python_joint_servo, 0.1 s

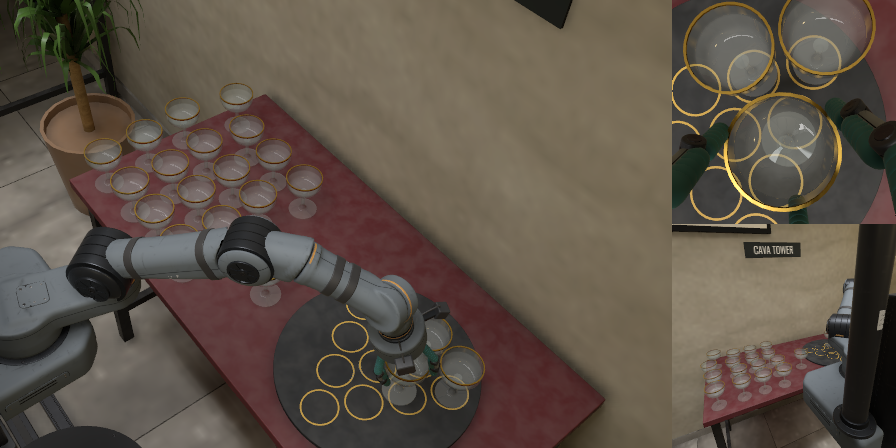R joints 16 37 57 55 0 66 72, 604 -435 157, 33 -1 -95, 45 -88 16, 91. Torso joints 712. Base. Camera -74 -862 1416, 48 46 -75, 76 -65 8
arm.servo_j([0.277, 0.644, 1.003, 0.966, -0.002, 1.154, 1.262])
arm.gripper.move(0.091)
torso.move(0.712)
base.move(0.000, 0.000, 0.000)

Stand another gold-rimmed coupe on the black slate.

arm.servo_j([0.316, 0.602, 1.059, 0.900, 0.007, 1.146, 1.266])
arm.gripper.move(0.077)
